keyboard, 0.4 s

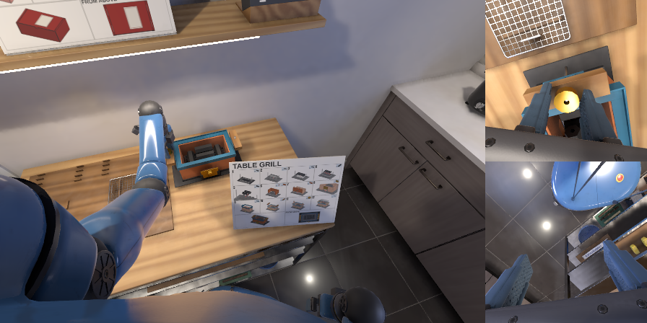R 242 750 17, 0 100 0, -97 0 23, 94. L -318 722 579, 0 100 0, 18 0 98, 39. Base. Camera 1739, 0 81 59, 100 0 0

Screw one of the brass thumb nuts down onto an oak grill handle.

L> q45
